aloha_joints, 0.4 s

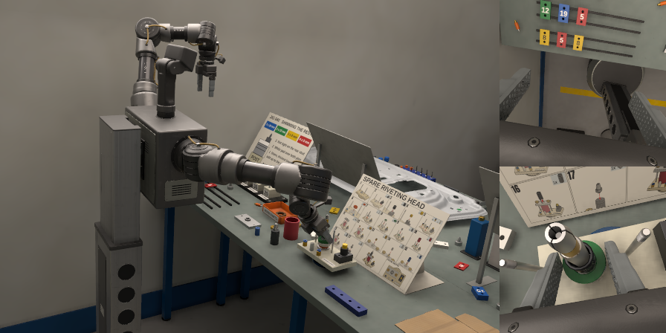R joints 98 58 -120 125 -43 -42 -42, 542 -338 82, 64 4 -77, 6 -100 0, 48. L joints -7 147 25 102 -84 57 123, 389 419 461, 0 0 -100, 0 -100 0, 110. Torso joints 748. Base. Camera -649 -1840 961, 47 82 -32, 88 -47 7
[-0.126, 2.560, 0.435, 1.780, -1.460, 0.988, 2.141, 1.00, 1.710, 1.017, -2.086, 2.178, -0.752, -0.740, -0.731, 0.44, 0.748, 0.000, 0.000, 0.000]

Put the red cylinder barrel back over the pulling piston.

[-0.126, 2.559, 0.435, 1.780, -1.460, 0.987, 2.141, 1.00, 1.726, 1.017, -2.083, 2.185, -0.773, -0.732, -0.713, 0.51, 0.748, 0.000, 0.000, 0.000]
